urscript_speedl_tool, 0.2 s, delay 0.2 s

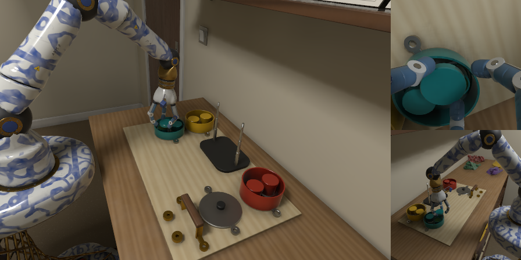R -107 496 814, -11 99 -8, -87 -6 49, 50, tips 0 -33 147, 23 13 146, -33 21 147. Base. Camera 589, 3 54 84, 100 -5 0

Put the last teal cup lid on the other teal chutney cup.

speedl(in_tool([-0.009, 0.023, 0.018, 0.00, 0.00, 0.00]), a=5)
rq_move(193)
set_thumb([0.000, 0.000, 0.000])
set_index([0.000, 0.000, 0.000])
set_middle([0.000, 0.000, 0.000])
set_base([0.000, 0.000, 0.00])
